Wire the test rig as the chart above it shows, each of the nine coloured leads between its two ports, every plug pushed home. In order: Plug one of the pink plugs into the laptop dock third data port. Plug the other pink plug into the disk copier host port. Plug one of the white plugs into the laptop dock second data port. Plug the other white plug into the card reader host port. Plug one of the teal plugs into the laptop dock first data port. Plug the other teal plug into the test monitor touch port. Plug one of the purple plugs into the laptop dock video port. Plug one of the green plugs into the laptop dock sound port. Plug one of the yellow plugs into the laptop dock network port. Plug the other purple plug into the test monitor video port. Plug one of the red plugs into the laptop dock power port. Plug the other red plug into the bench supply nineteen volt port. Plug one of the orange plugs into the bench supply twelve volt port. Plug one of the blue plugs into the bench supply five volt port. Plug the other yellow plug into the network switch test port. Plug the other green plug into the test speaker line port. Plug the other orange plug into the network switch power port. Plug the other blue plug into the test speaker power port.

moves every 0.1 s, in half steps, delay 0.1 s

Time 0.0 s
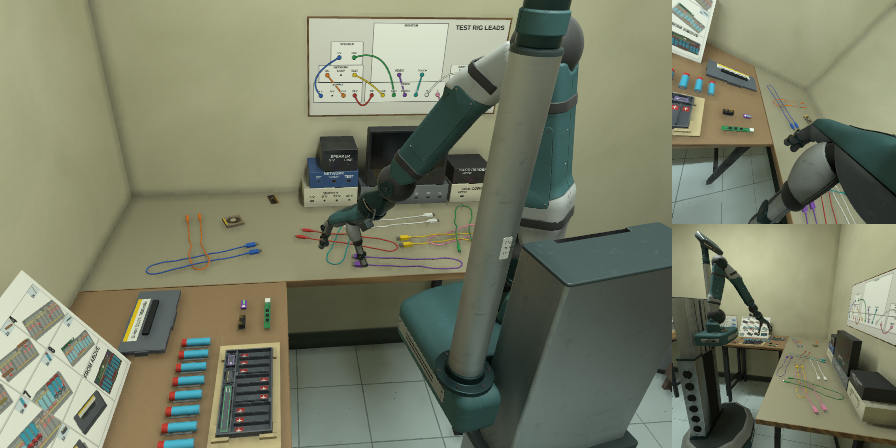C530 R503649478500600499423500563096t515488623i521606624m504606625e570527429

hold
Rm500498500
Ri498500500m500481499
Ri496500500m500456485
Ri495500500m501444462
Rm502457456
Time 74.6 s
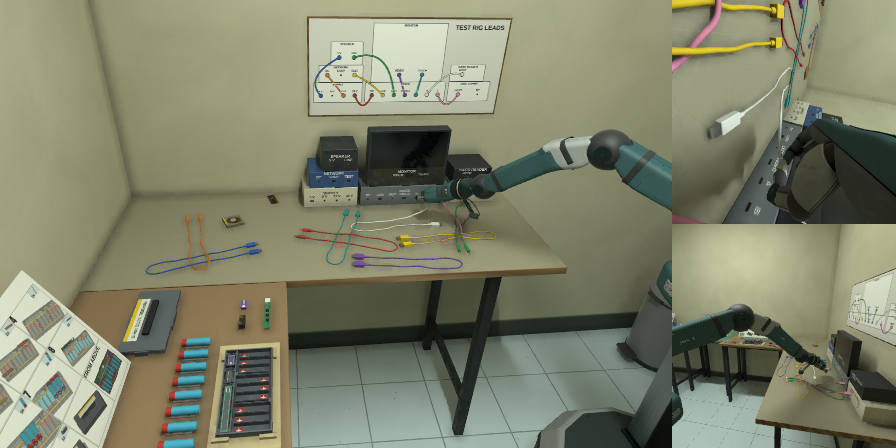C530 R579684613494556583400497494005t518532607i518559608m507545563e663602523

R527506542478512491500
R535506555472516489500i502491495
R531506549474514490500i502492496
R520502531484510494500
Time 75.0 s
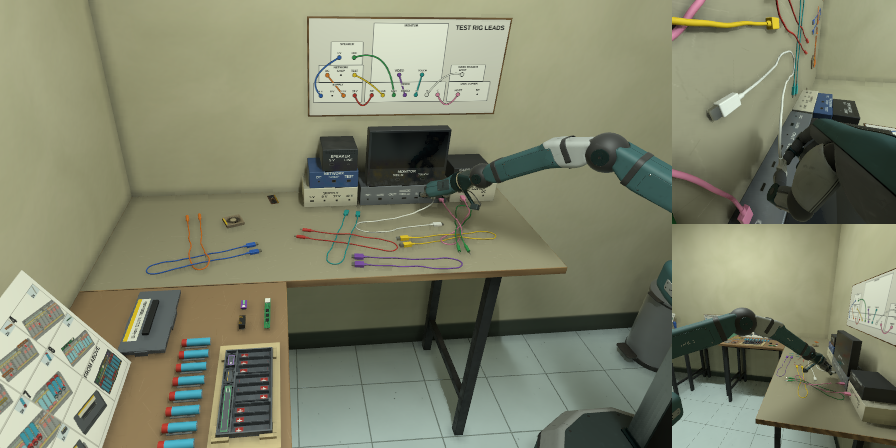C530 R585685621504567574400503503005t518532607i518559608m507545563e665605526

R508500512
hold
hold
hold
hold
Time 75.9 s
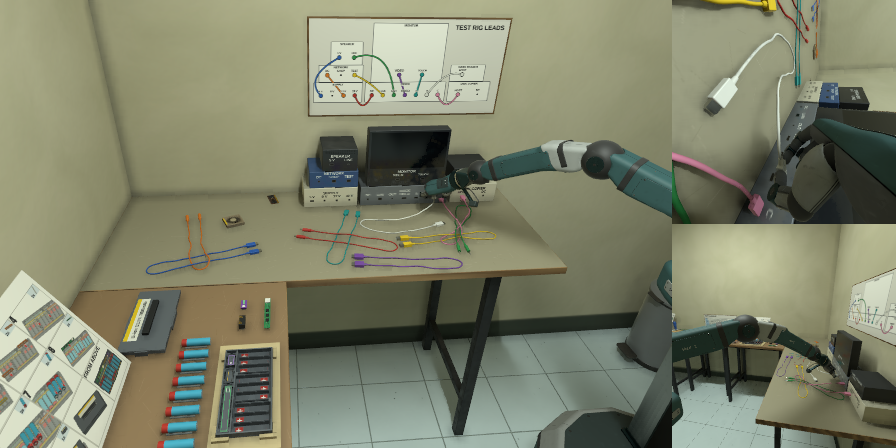C530 R586689625507571570400502507005t518533607i519559608m507545563e665611529

R489526512501504508500
R491524510501504508500
R493516507
hold
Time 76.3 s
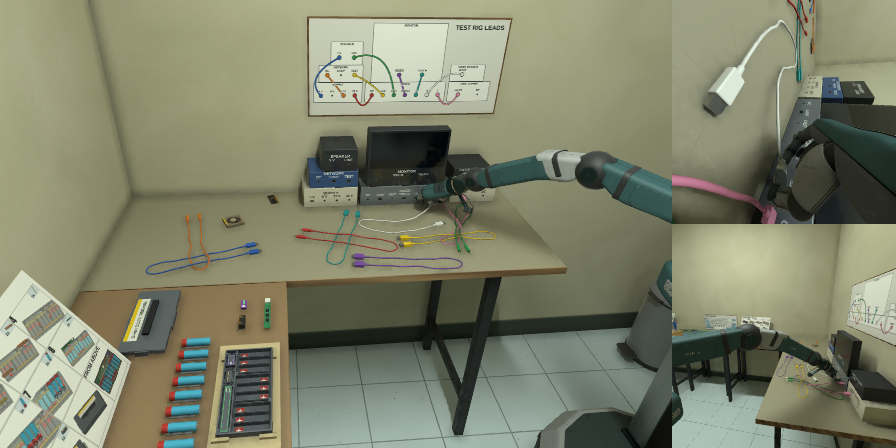C530 R584694627505571570401497510005t518533607i519559608m507545563e664618530

hold
Rt502508496
hold
R499500501
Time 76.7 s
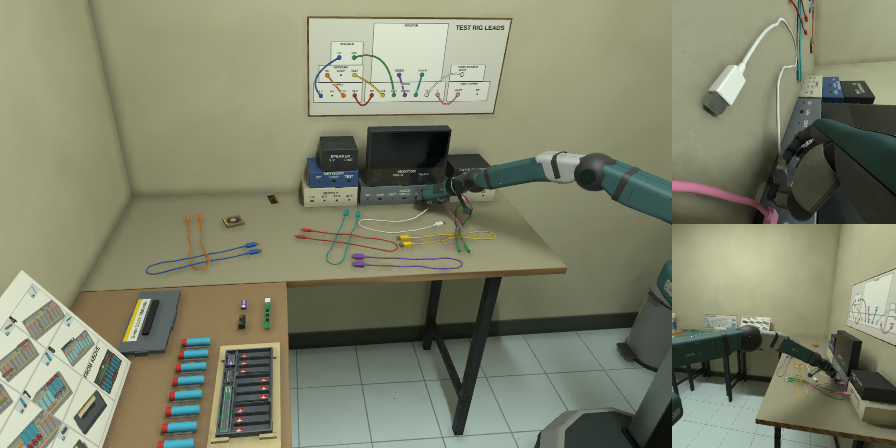C530 R583694628505571571401497510005t518532607i519559608m507545563e664620530

R498500506
R498500509
R499500507
R499500507
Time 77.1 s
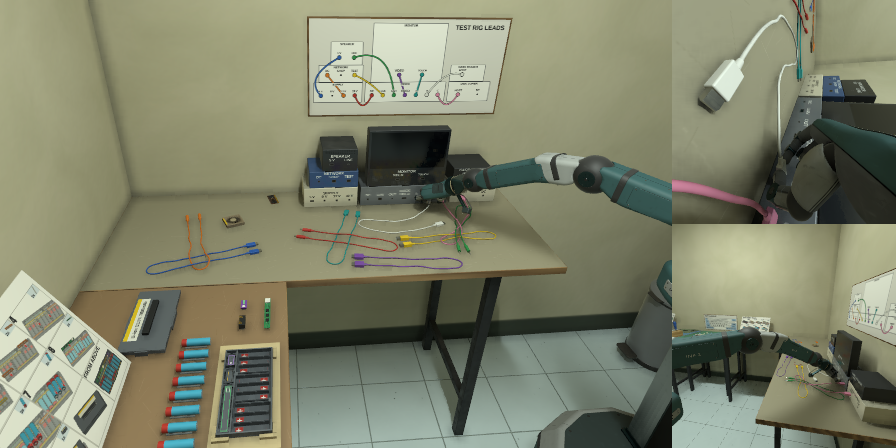C530 R583694629505571571401497510005t519532607i519559608m507545563e664622531

R500500506
R499500507500500500500
R499498507
hold
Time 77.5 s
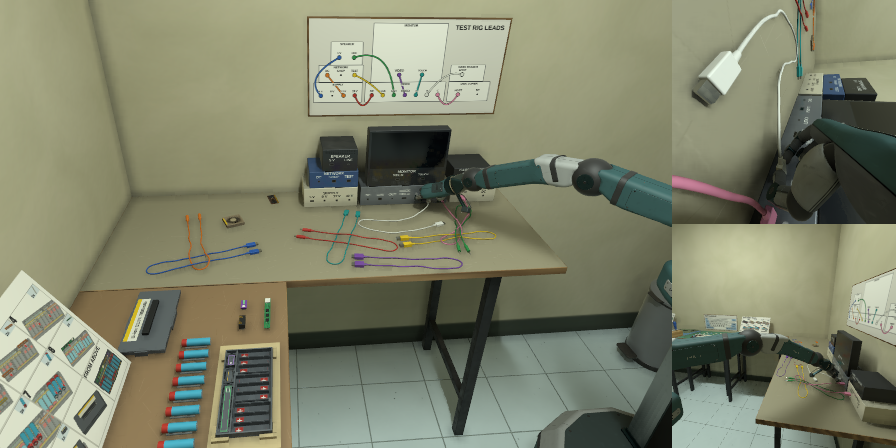C530 R583694630505571571401497510005t519532607i519559608m507545563e664624531

Rt501509496i501490495
Rt500511495i501488494
Rt501513494i502487493
Rt501514493i503486492
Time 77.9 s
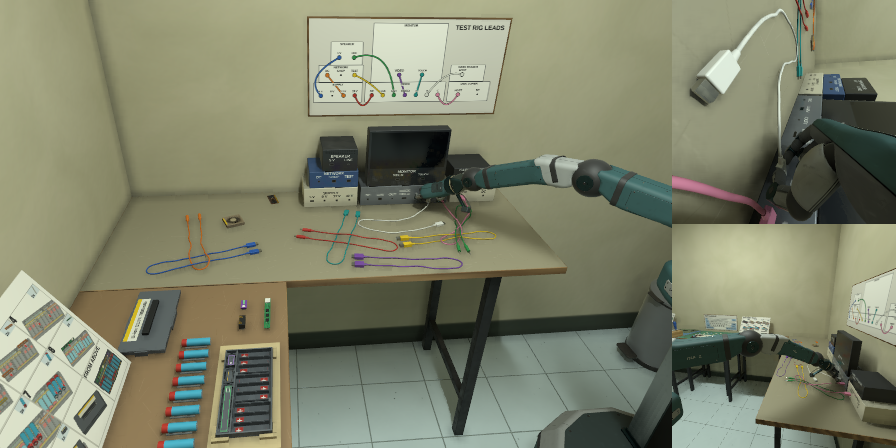C530 R583694630505571571401497510005t519532607i518559608m507545563e664624531

R503500503t501512494i502488493
R504502501t501510495i499490494
R511500502501502501500t501508496i502491495
R511500502t500507497i499492496
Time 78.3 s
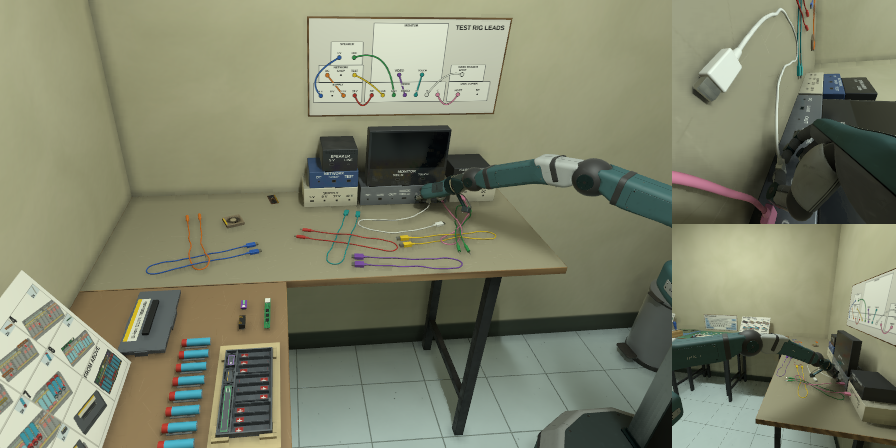C530 R583694630505570571401497510004t519533607i520559608m507545563e664624531

R513500503t501506497i500492496
R514500505t501505497i500492496
R513500503t501504498i501492496
R510500504497502500500i501492496
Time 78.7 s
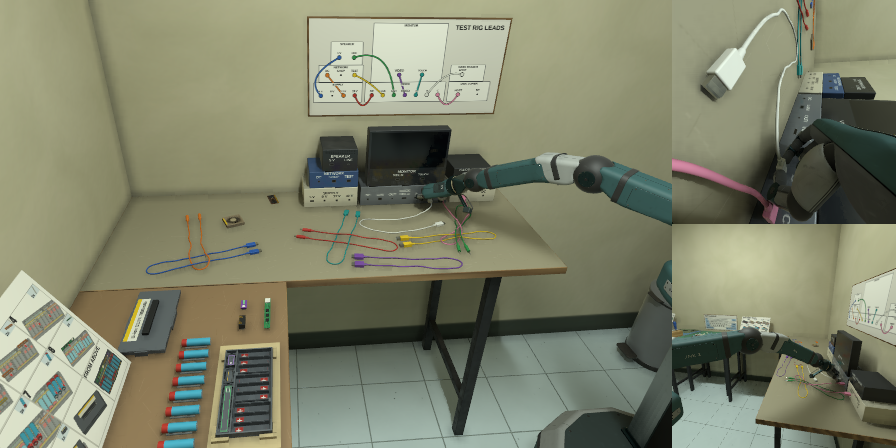C530 R585694630505570571401497511006t518533606i518561609m507545563e665622531

R507500504
hold
Ri501492497
Rt502506497i502490496m500500501
Rt502510495i503486493
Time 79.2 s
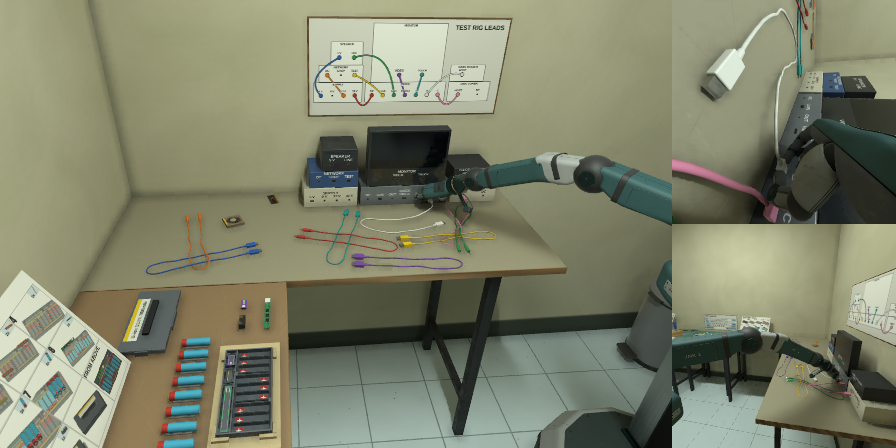C530 R585694630506571571401497511006t518532607i518561608m507545563e665622531

Rt502511495
R507500507
R508502509i501485492m500500499
R509502511500502500500
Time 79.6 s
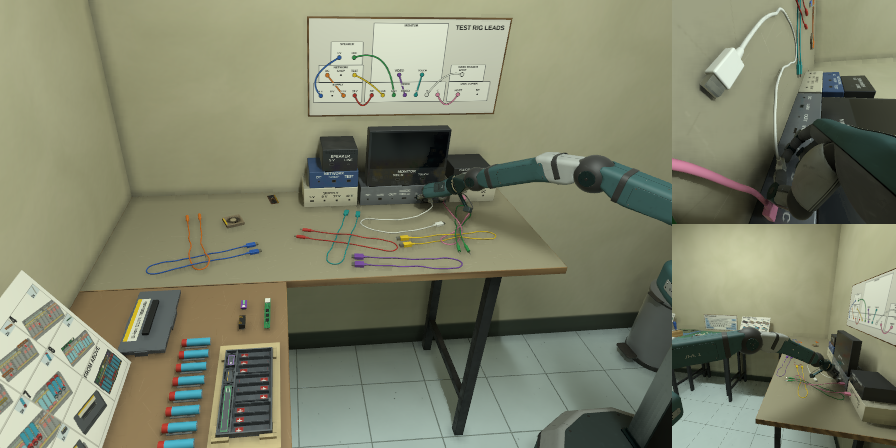C530 R585694630506571571401497511005t518533606i520561609m507545564e665622531

R509502511
R511500512
hold
R512502511
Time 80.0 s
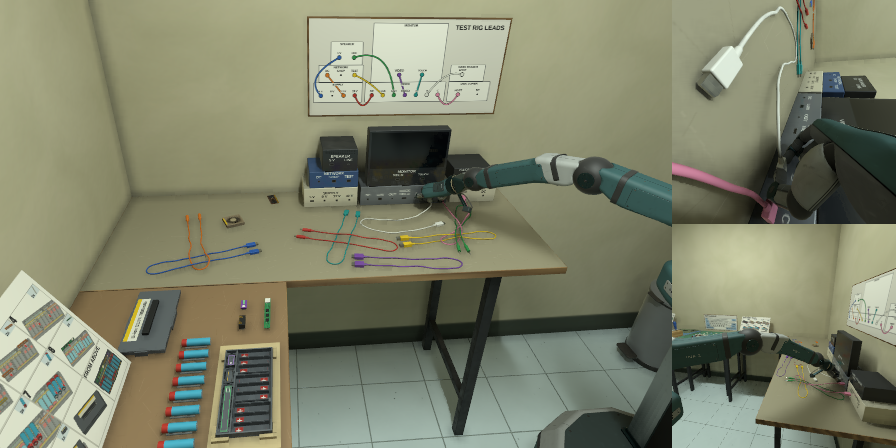C530 R584694631506571571401497511005t519534606i518562608m507545563e665623532

hold
R510500509
R506500505
R503500503t500505498i501491496
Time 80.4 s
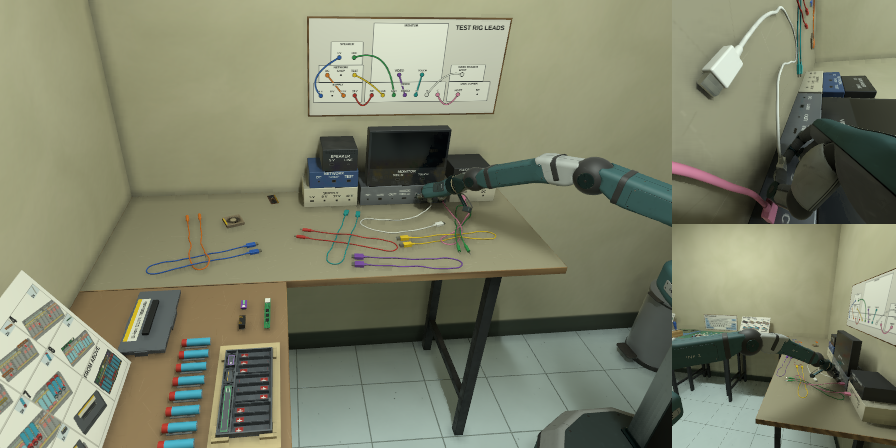C530 R584694631506570571401497511004t519534606i518562608m507545563e665623532

R503500503500500500500t500501500i500498500
Rt500498500i500502500
R504500504t500496500i500504500
hold
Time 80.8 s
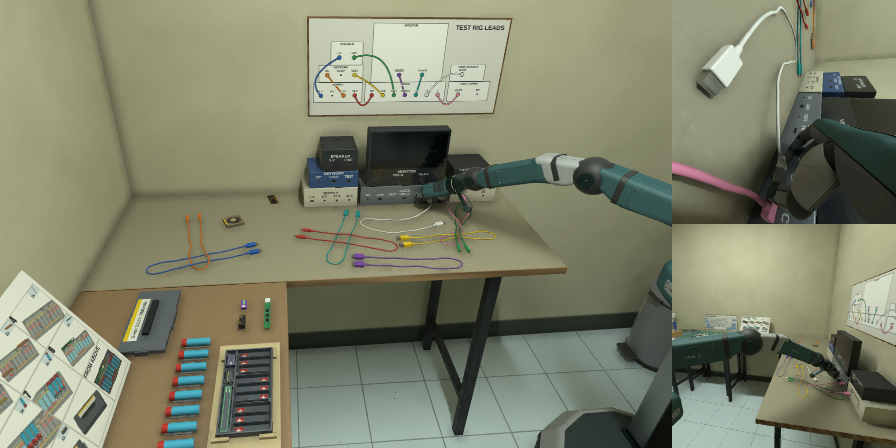C530 R585694631506570571401497511005t519534606i518563609m507545563e665623532

R500502500
hold
Rt500498501
Rt500498501
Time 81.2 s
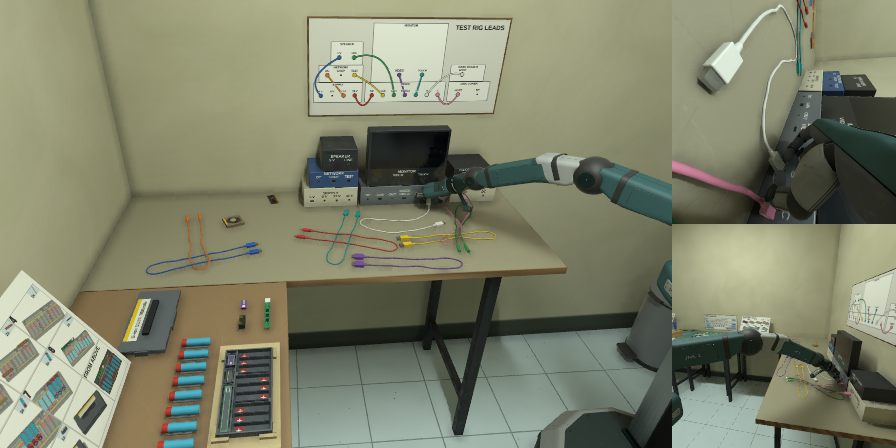C530 R585694631506571571401497511010t519531606i518566609m507545563e665623532

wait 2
R501500501
hold
R500504497
R496512486t500500499
R494520476500498500500
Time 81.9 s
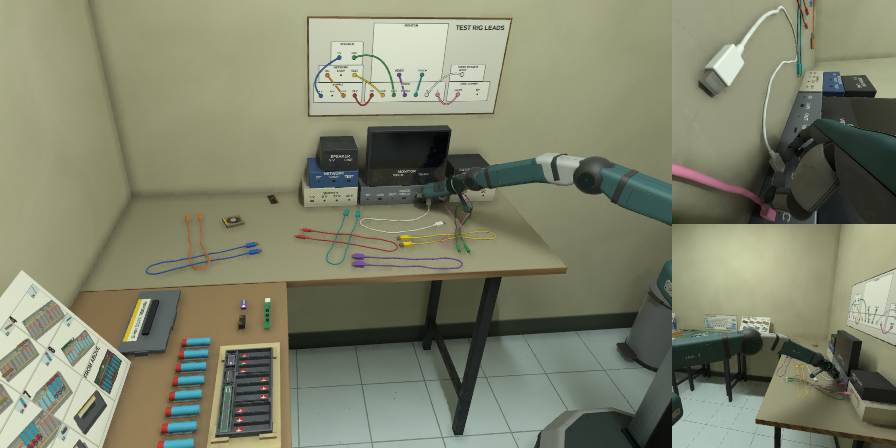C530 R585694631506571571401497511011t519529606i518566609m507545563e665623532

R495524472
R497520476500498500500m500500501
R498510487t499500501m500499505
R498502496i500500499m500499506
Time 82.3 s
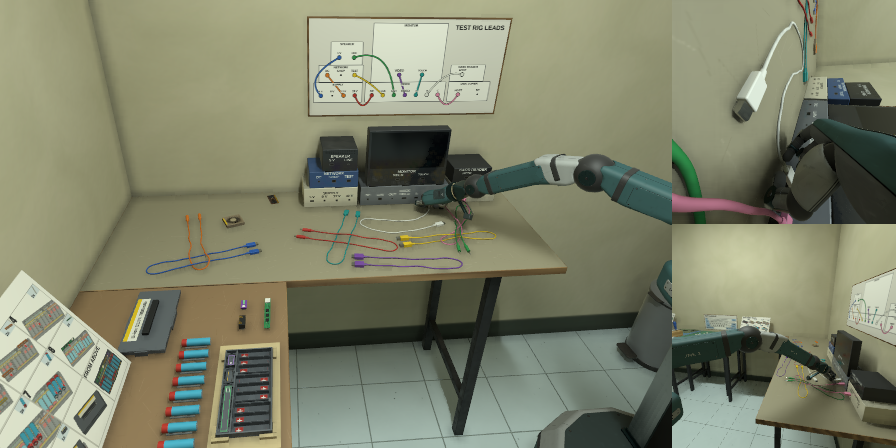C530 R584699626504571571400497509011t519530605i518566609m507545563e664621530

Rm500500506
Rt499499500m499500506
Ri500499500m499499505
R500500500m500499504
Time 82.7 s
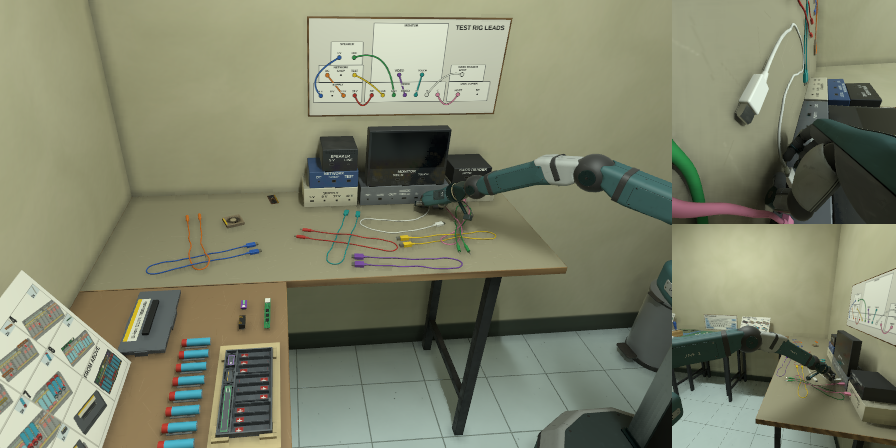C530 R584699626504571571400497509011t518529606i518566608m506544571e664620530

Rt500504500i500495500
Ri500495500
Ri500495500m500500501
Rt500503500i500495500
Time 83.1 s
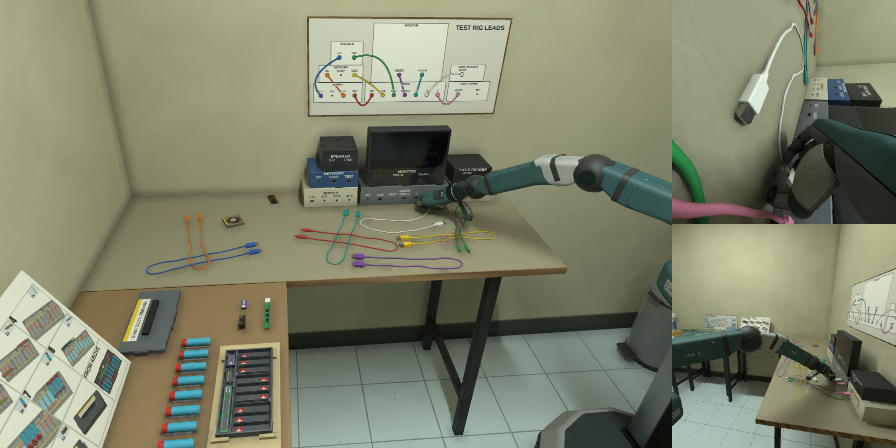C530 R584699626504571571400497509005t518532606i518561608m507543574e664621530

R499500501
Rt500501500i500498500
R500500500t500500499i500497498m500500499
Rt500499500i500499500m500501500
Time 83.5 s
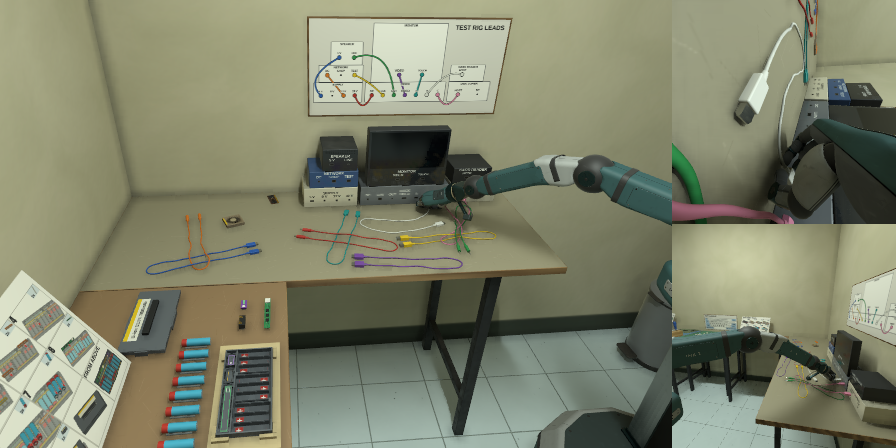C530 R584699626504571571400497509001t518534606i518558608m506543574e664621530

Rt500501499i500498499
Rt500501501i500501501m500500501
R500498500t500502499i500498499m499500500
R501492501t500502501i500501501
R504486501i500501500
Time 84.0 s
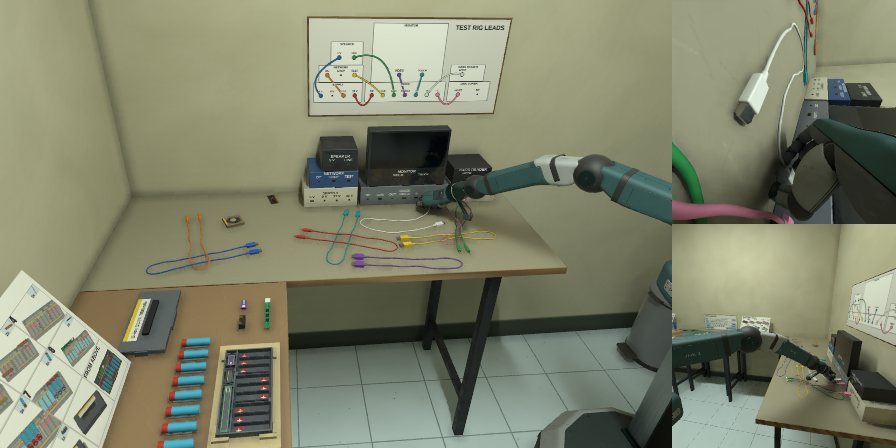C530 R584699626504571571400497509000t518535606i519557608m506544574e664621530

R506484502
R506486502
R506490505500502500500
R505492510
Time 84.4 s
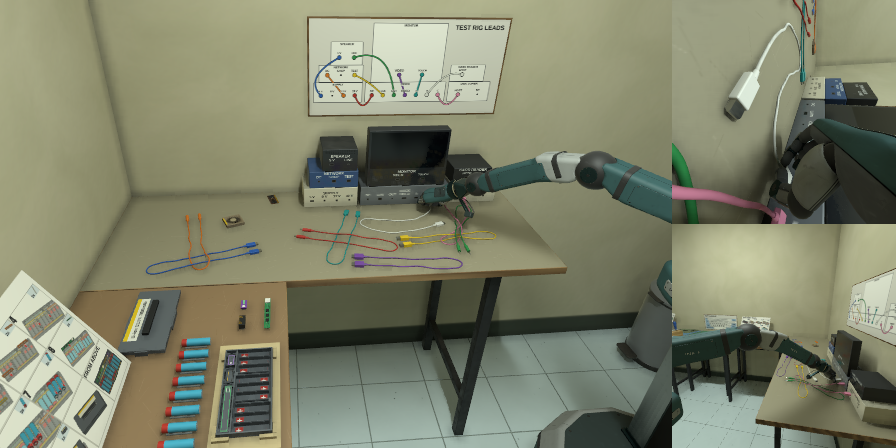C530 R585696626505571571400497509000t518536607i519557607m506544574e664618530

R505496512
R504500514i499501502
R504500517
R505500518501502501500i499502503
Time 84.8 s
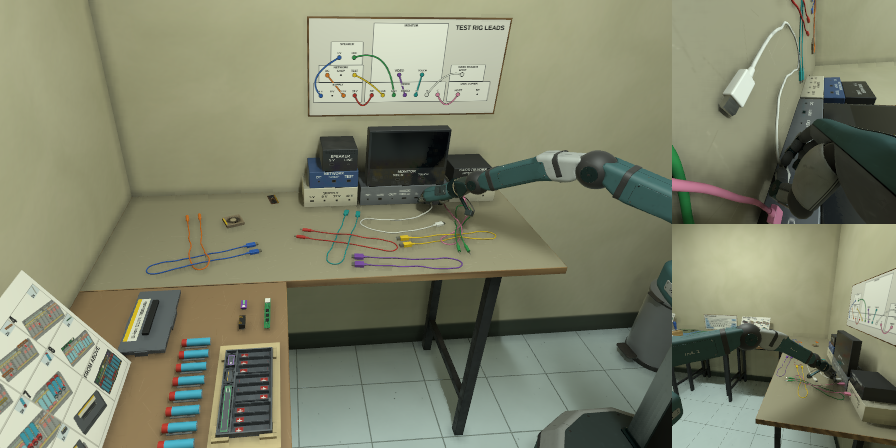C530 R585695627505571571401497510000t518536607i519556606m506544574e665618530

R507500517
Ri498503504
Rt501501499
Ri498504504
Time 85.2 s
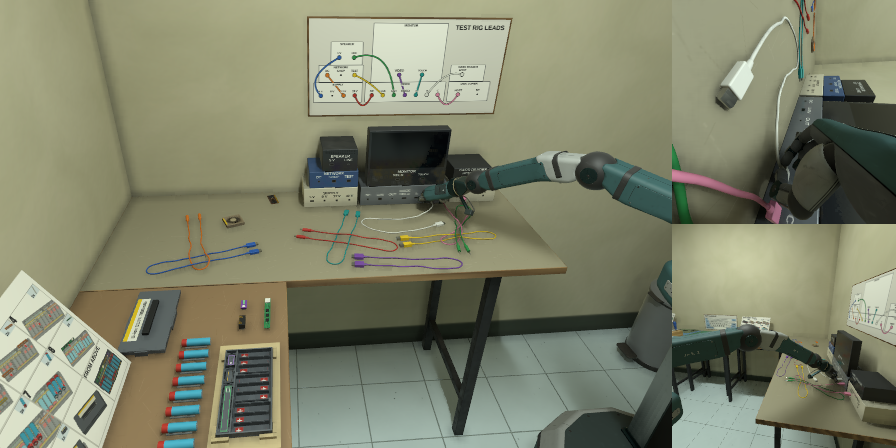C530 R585695628505570571401497510000t517536607i519556606m506544574e665619531

R503502508i498504505
R503502503
R501502499t501492500i497514505
Rt500491500i496515503
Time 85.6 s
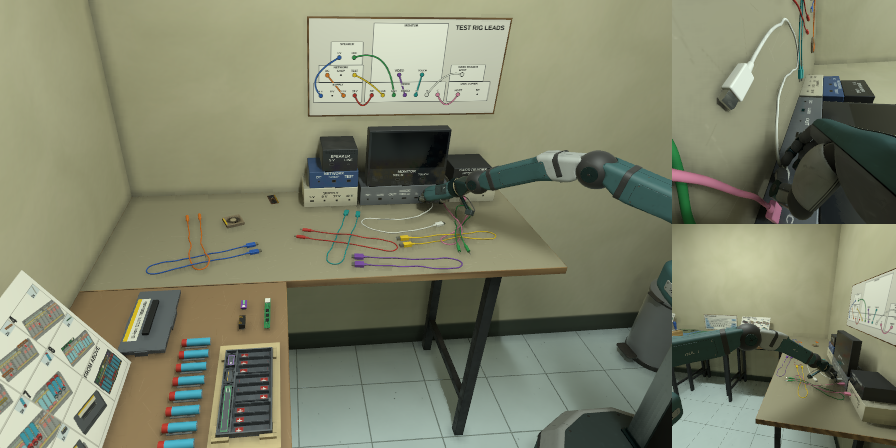C530 R585695627505570571401497510000t518536606i518557608m506544574e665618531

R500502503t500493501i497515502
Rt499497500i497511501
R499494504500500500500
R497478492i500497498m501500500
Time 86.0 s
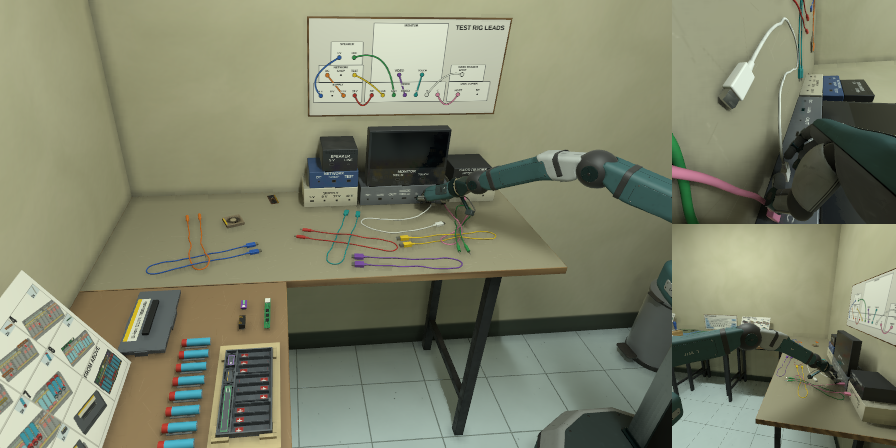C530 R586695628505570571401496510015t518528607i516573610m506544574e665618531

R497458476494500500500t499495500i501497498
R504446453487504502500i501497498
R516440437480508504500
R525436423473512506500t500499500
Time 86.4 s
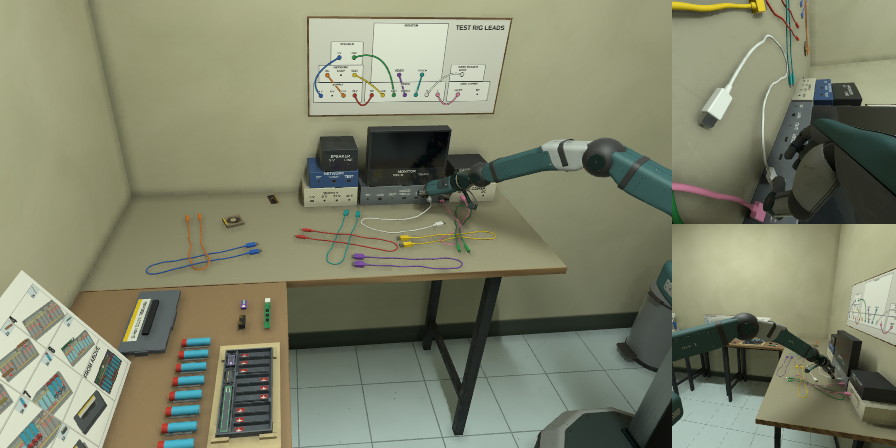C530 R586687621505574567401496512018t517524606i517570608m507544574e665609528

R530436417469514505500
R530438415468516503500
R528444420472514502500
R523454432476512500500
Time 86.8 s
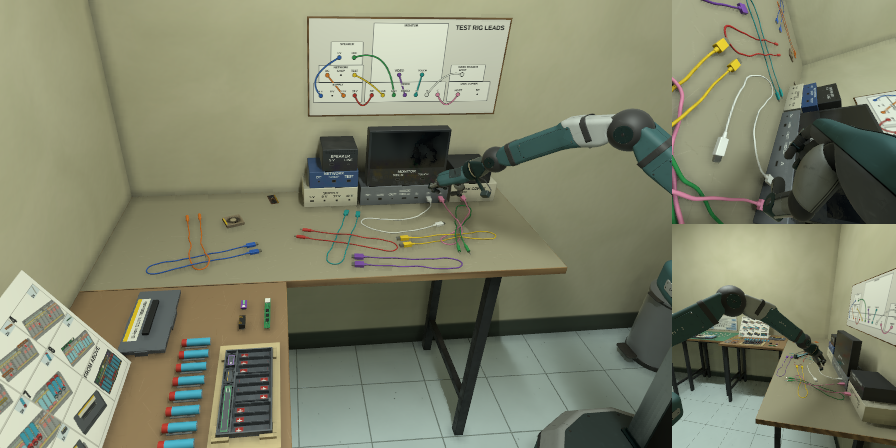C530 R591674604507586551403495522018t517524606i517570608m507544574e670588520

R515468452482510500500
R507484477
hold
hold
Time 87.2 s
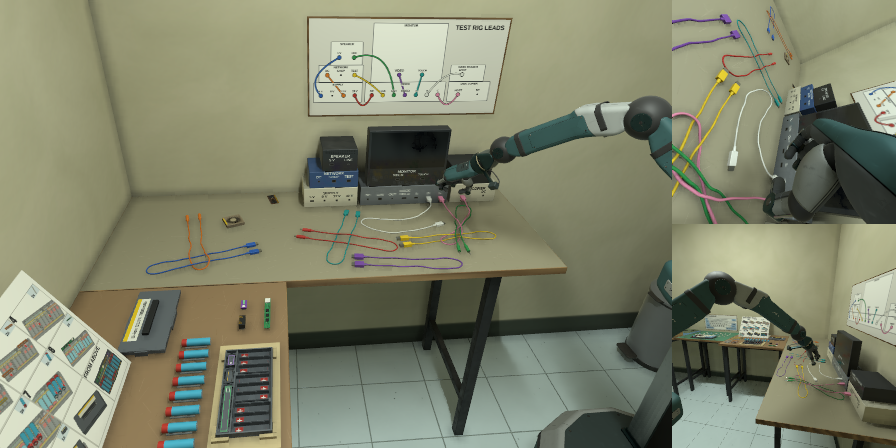C530 R594669595509590542404497527018t517524606i517570608m507544574e674579514

R500512500486516509500t500503500i500496500
R500524503474534520500t500502499i500498499
R500538506462552531500t500503500i500497500
R502544507457564537500t500503499i500498499m500500499
